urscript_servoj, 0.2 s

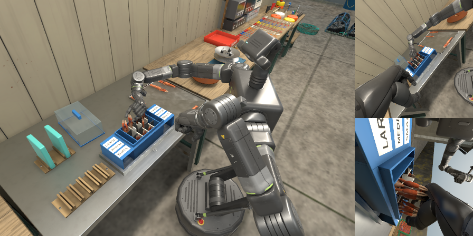R joints 76 26 -75 67 137 -65 -146, 550 24 1009, 44 75 -50, -86 51 2, 22, tips 13 15 125, 15 61 125, 7 44 65, -10 42 58, -21 41 53. L joints -5 95 57 121 129 -91 -2, 261 303 1236, 0 0 -100, -65 76 0, 9, tips 15 -30 124, 16 -65 126, 6 -43 74, -10 -40 66, -21 -40 59. Torso joints 311. Base. Camera 300 783 1753, 2 -73 -68, -99 -9 7
servoj([1.3219, 0.4453, -1.3023, 1.1654, 2.3961, -1.1279, -2.5511]) # right
rq_move(196) # right
set_thumb([0.013, 0.015, 0.125]) # right
set_index([0.015, 0.061, 0.125]) # right
set_middle([0.007, 0.044, 0.065]) # right
set_ring([-0.010, 0.042, 0.058]) # right
set_little([-0.021, 0.041, 0.053]) # right
servoj([-0.0830, 1.6660, 0.9893, 2.1039, 2.2439, -1.5855, -0.0432]) # left
rq_move(230) # left
set_thumb([0.015, -0.030, 0.124]) # left
set_index([0.016, -0.065, 0.126]) # left
set_middle([0.006, -0.043, 0.074]) # left
set_ring([-0.010, -0.040, 0.066]) # left
set_little([-0.021, -0.040, 0.059]) # left
set_torso([0.311])
set_base([0.000, 0.000, 0.0000])

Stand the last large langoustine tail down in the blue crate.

servoj([1.3211, 0.4473, -1.3020, 1.1719, 2.3944, -1.1241, -2.5483]) # right
rq_move(202) # right
set_thumb([0.013, 0.016, 0.125]) # right
set_index([0.016, 0.058, 0.125]) # right
set_ring([-0.010, -0.041, 0.066]) # left
set_little([-0.021, -0.039, 0.058]) # left
set_base([0.000, 0.000, -0.0001])
